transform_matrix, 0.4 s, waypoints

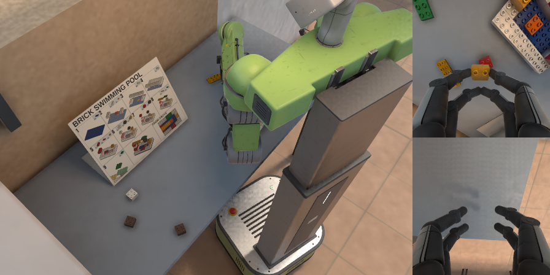R 371 -423 70, 0 0 -100, 38 -92 0, 50, tips 19 -33 147, 18 33 147, -18 33 147, -18 -33 146. L 460 -17 95, 1 1 -100, -89 45 -1, 26, tips 19 19 147, 18 -23 147, -18 -6 142, -18 6 142. Base. Camera -411 648 1249, 48 -31 -82, -54 -84 0
right matrix: 0.923 0.385 -0.002 0.371 0.385 -0.923 0.003 -0.423 -0.001 -0.003 -1.000 0.070; gripper: 0.050; thumb: 0.019 -0.033 0.147; index: 0.018 0.033 0.147; middle: -0.018 0.033 0.147; ring: -0.018 -0.033 0.146
left matrix: -0.450 -0.893 0.011 0.460 -0.893 0.450 0.007 -0.017 -0.011 -0.007 -1.000 0.095; gripper: 0.026; thumb: 0.019 0.019 0.147; index: 0.018 -0.023 0.147; middle: -0.018 -0.006 0.142; ring: -0.018 0.006 0.142
base: 0.000 0.000 0.000

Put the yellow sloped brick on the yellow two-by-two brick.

right matrix: 0.922 0.386 0.003 0.371 0.386 -0.922 0.000 -0.423 0.003 0.001 -1.000 0.070; index: 0.018 0.033 0.146; ring: -0.018 -0.033 0.147
left matrix: 0.038 -0.999 -0.002 0.376 -0.999 -0.038 0.006 -0.071 -0.006 0.001 -1.000 0.089; gripper: 0.011; thumb: 0.019 0.002 0.140; index: 0.018 0.002 0.138; middle: -0.018 0.004 0.137; ring: -0.018 -0.004 0.137
base: 0.001 0.000 0.000
